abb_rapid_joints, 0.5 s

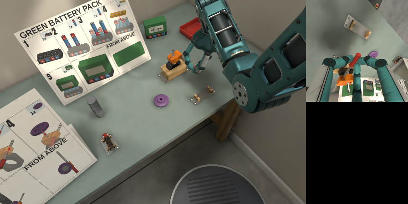R joints -7 8 98 -16 -98 -110, 426 68 96, -11 36 -93, -40 84 37, 10, tips 0 -20 152, 9 5 148, -8 5 148. Torso joints 844. Base. Camera -61 233 650, 56 0 -83, -15 -98 -10
MoveAbsJ [-7.3,8.4,98.0,-16.5,-97.8,-109.8], vmax, fine, tool0;
g_MoveTo 10.0;
Set_thumb [0.0,-19.9,152.5];
Set_index [8.8,5.1,148.3];
Set_middle [-8.5,4.9,148.0];
Set_torso [843.6];
Set_base [0.0,0.0,0.0];

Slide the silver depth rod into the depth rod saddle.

MoveAbsJ [-6.6,19.7,81.2,-10.4,-94.1,-108.4], vmax, fine, tool0;
g_MoveTo 0.0;
Set_thumb [0.0,-7.6,146.6];
Set_index [3.5,1.5,145.1];
Set_middle [-3.1,2.2,144.8];
